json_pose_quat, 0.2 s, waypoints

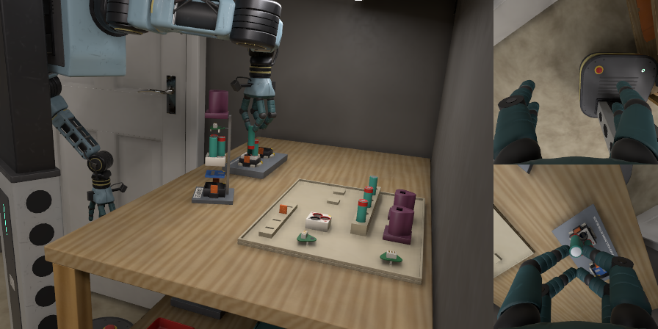R 435 -251 996, 0 -1 -100, 5 100 -1, 13, tips 19 -14 130, 19 15 130, -19 7 128, -19 -5 127. L 182 249 587, 0 0 -100, 0 -100 0, 112, tips 19 66 131, 19 -66 131, -19 -66 131, -19 66 131. Base. Camera -372 -1151 1224, 63 73 -27, 77 -64 5
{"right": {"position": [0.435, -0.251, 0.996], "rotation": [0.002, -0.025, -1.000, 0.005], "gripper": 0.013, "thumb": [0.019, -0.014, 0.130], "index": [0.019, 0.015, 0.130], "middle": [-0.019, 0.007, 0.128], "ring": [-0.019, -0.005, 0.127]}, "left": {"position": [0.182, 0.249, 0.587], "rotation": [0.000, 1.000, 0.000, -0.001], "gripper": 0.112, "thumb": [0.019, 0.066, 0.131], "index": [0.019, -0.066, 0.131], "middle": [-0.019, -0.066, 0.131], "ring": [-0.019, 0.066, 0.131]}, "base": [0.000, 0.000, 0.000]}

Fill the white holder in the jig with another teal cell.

{"right": {"position": [0.436, -0.233, 0.981], "rotation": [-0.001, -0.003, -1.000, 0.000], "gripper": 0.000, "thumb": [0.019, -0.005, 0.126], "index": [0.019, -0.001, 0.124], "middle": [-0.019, -0.001, 0.124], "ring": [-0.019, 0.002, 0.124]}, "left": {"position": [0.182, 0.249, 0.588], "rotation": [0.000, 1.000, 0.000, 0.000]}, "base": [0.000, 0.000, 0.001]}
